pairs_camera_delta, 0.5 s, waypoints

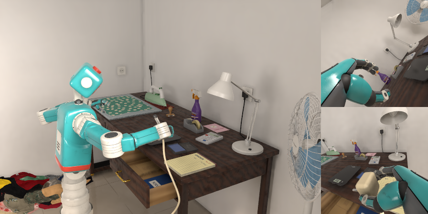R 10 109 1345, -44 24 87, 87 -14 48, 31, tips 10 10 82, 15 51 83, 4 51 83, -6 28 37, -14 27 34. L -326 11 1784, 74 63 25, -67 73 15, 37, tips 10 -8 82, 15 -54 83, 4 -54 83, -6 -27 44, -14 -26 39. Camera 832, 0 -96 -28

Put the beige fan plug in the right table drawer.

R: position x=-1 y=+5 z=+1 rotation rx=-0.1 ry=+0.0 rz=+0.0 grip=-15 thumb thumb_x=+3 thumb_y=+26 thumb_z=-9 index index_x=-1 index_y=-13 index_z=-3 middle middle_x=+0 middle_y=-13 middle_z=-4 ring ring_x=+0 ring_y=+0 ring_z=+0 little little_x=+0 little_y=+0 little_z=+0 | L: position x=-1 y=+4 z=+1 grip=+1 thumb thumb_x=+0 thumb_y=+0 thumb_z=+0 index index_x=+0 index_y=-1 index_z=+0 middle middle_x=+0 middle_y=+0 middle_z=+0 ring ring_x=-1 ring_y=+0 ring_z=+0 little little_x=+0 little_y=+0 little_z=+0
